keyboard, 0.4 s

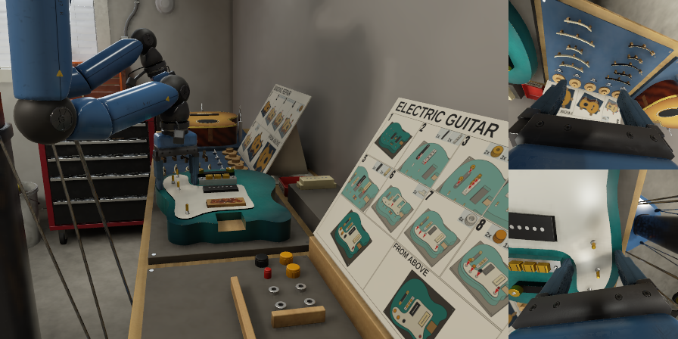R -188 324 988, 0 100 0, -89 0 -45, 77. L -248 195 1315, 35 93 12, -33 0 94, 94. Base. Camera 1260, 0 28 96, 100 -1 0

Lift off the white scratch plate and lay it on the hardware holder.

R> x23
